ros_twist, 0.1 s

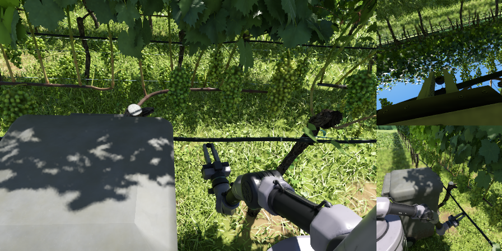R 712 118 588, 97 17 18, -17 99 0, 23. Camera -112 331 1404, 76 -10 -64, -7 -99 8

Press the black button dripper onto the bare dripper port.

twist: {linear: {x: -0.010, y: 0.004, z: 0.025}, angular: {x: 0.00, y: -0.07, z: 0.00}}
gripper: {position: 0.000}
